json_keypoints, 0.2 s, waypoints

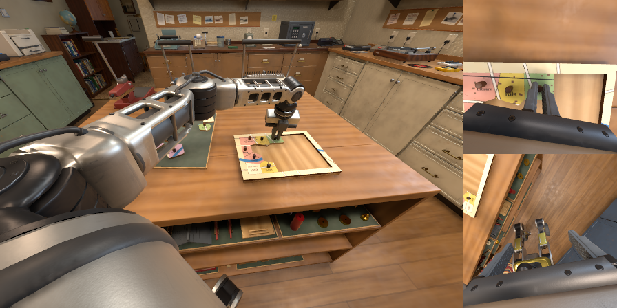R 305 -153 331, 0 0 -100, 0 -100 0, 110. L 634 236 36, 21 14 -97, 54 -84 0, 10. Base. Head 38 41. Camera 106 52 398, 59 47 -66, 62 -78 0
{"right": {"points": [305.3, -152.9, 451.2, 305.3, -87.9, 331.2, 305.4, -217.9, 331.2]}, "left": {"points": [608.4, 219.3, 151.8, 642.3, 223.3, 35.7, 625.7, 248.8, 35.8]}, "base": [0.0, 0.0, 0.000], "head": [0.669, 0.717]}

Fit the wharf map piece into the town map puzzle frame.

{"right": {"points": [305.5, -152.9, 451.2, 305.5, -87.9, 331.2, 305.5, -217.9, 331.2]}, "left": {"points": [608.7, 219.6, 151.2, 646.4, 217.6, 35.1, 622.2, 254.9, 35.1]}, "base": [0.1, 0.0, 0.001], "head": [0.660, 0.717]}
